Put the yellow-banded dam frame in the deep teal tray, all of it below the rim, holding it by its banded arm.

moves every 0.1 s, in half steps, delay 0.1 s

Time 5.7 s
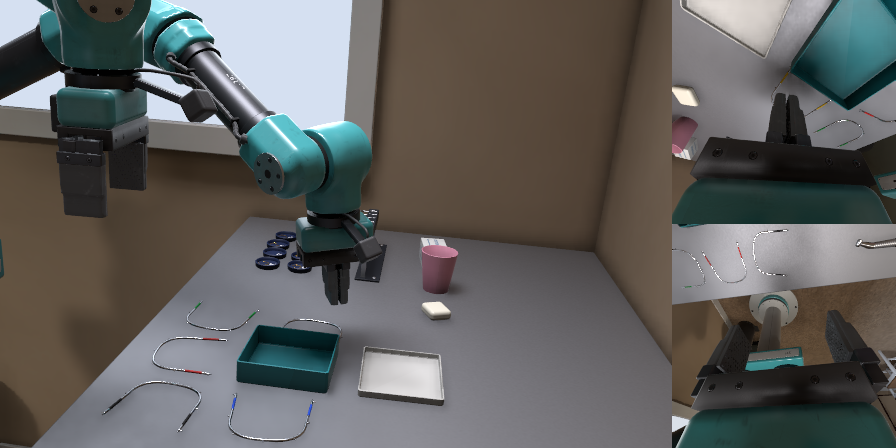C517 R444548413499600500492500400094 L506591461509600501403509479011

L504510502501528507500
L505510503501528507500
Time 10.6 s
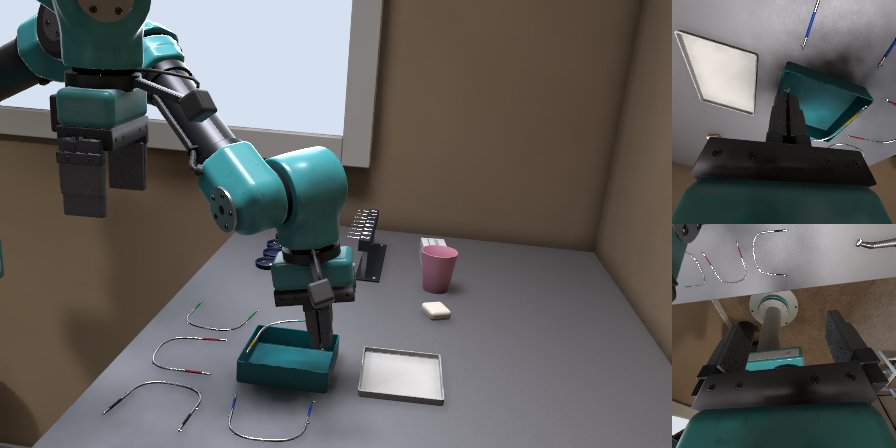C517 R444548413499600500492500400094 L501597438517598499402517506002

L496538501
L496536501
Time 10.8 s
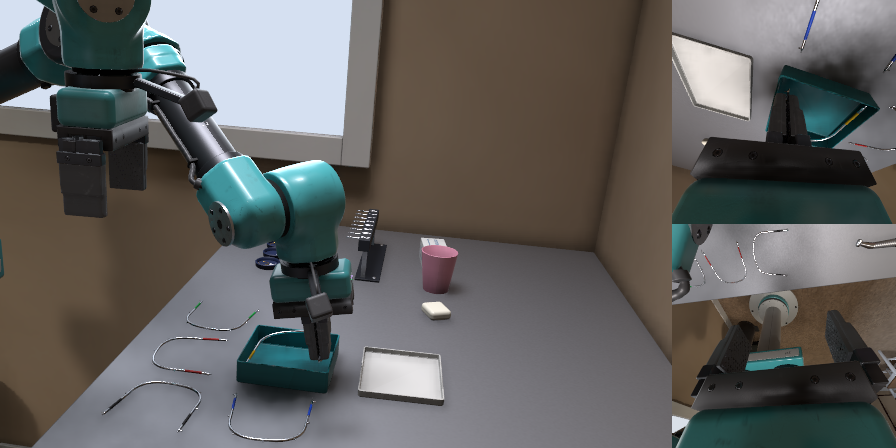C517 R444548413499600500492500400094 L501601438517598499402517506002

L498532501
L500524500
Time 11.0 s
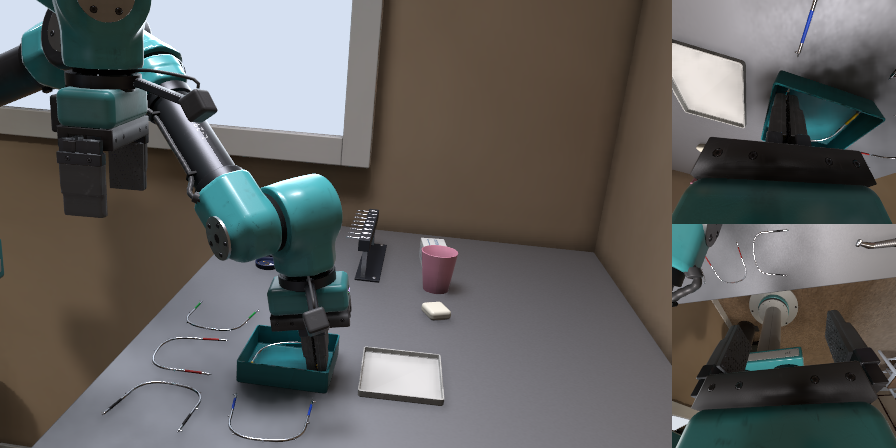C517 R444548413499600500492500400094 L501604438517598499402517506002

L500518500
L500510500
